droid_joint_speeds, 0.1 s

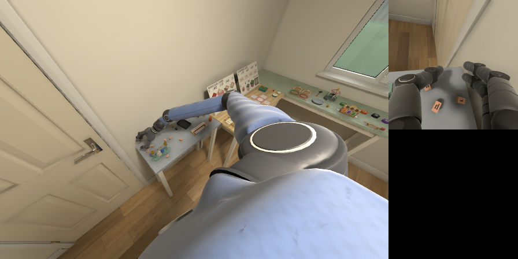R joints 54 48 -84 88 -26 3 125, 843 -156 77, 36 65 -67, 93 -24 26, 43, tips 0 -34 177, 15 32 178, -15 32 179. Torso joints 923. Base. Head -43 49. Camera 114 -61 935, 48 -45 -76, -68 -73 0

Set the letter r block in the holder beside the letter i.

[0.00, 0.00, 0.00, -0.01, -0.01, 0.01, 0.00, 0.72, 0.000, 0.021, 0.000, 0.000, -0.021, 0.000, 0.000, -0.021, 0.000, 0.000, 0.000, 0.000, 0.00, 0.00, 0.00]
